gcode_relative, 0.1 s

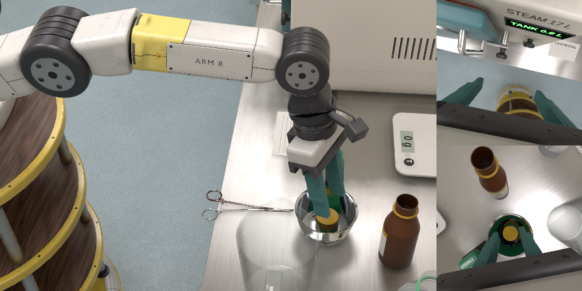R 851 -193 80, 20 -8 -98, -42 -91 -1, 42. L 638 257 245, 0 0 -100, 0 -100 0, 110. Camera 825 -883 861, -15 71 -69, 99 15 -6

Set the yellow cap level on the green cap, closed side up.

T1 G91 G1 X0.2 Y-0.3 Z10.4
